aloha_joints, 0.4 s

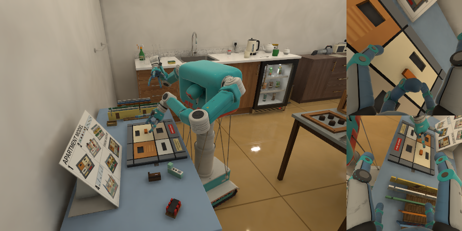R joints -4 56 47 144 -60 90 -86, 251 -301 244, 30 73 -61, 77 -56 -30, 126, tips 0 -73 123, 72 0 123, 0 72 123, -72 0 123. L joints 70 30 -69 114 -147 89 80, 483 29 88, 64 -14 -76, 74 -16 65, 72, tips 0 102 102, 55 0 124, 0 17 79, -54 0 123. Torso joints 375. Base. Camera 848 988 681, -44 -77 -46, -86 50 -2
[1.224, 0.525, -1.200, 1.993, -2.563, 1.555, 1.403, 0.57, 0.000, 0.102, 0.102, 0.055, 0.000, 0.124, 0.000, 0.017, 0.079, -0.054, 0.000, 0.123, -0.069, 0.976, 0.818, 2.506, -1.043, 1.577, -1.506, 1.00, 0.000, -0.073, 0.123, 0.072, 0.000, 0.123, 0.000, 0.072, 0.123, -0.072, 0.000, 0.123, 0.375, 0.000, 0.000, 0.000]

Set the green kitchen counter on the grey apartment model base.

[1.133, 0.754, -1.132, 2.143, -2.547, 1.607, 1.460, 0.57, 0.000, 0.102, 0.102, 0.054, 0.000, 0.124, 0.000, 0.017, 0.079, -0.054, 0.000, 0.124, -0.068, 0.978, 0.819, 2.506, -1.042, 1.577, -1.505, 1.00, 0.000, -0.073, 0.123, 0.072, 0.000, 0.123, 0.000, 0.072, 0.123, -0.072, 0.000, 0.123, 0.375, 0.000, 0.000, 0.000]
